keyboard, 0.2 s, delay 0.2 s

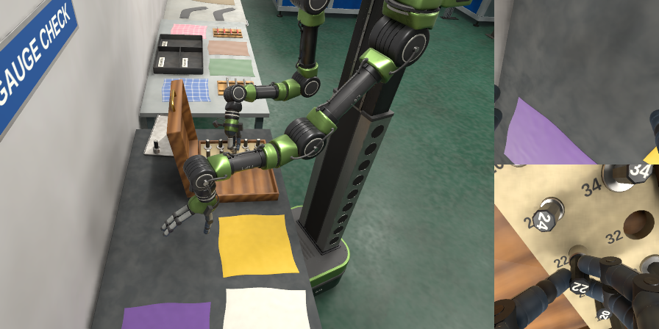R 13 936 1156, 13 99 -4, 27 0 96, 5, tips 0 -12 145, 12 10 146, -12 11 146. L -122 880 671, -43 88 -21, 78 48 39, 126, tips 0 75 145, 12 -74 147, -12 -74 147. Base. Camera 1015, 5 66 75, 100 -7 0

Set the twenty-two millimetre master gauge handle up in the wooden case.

R> a1 f3 x5
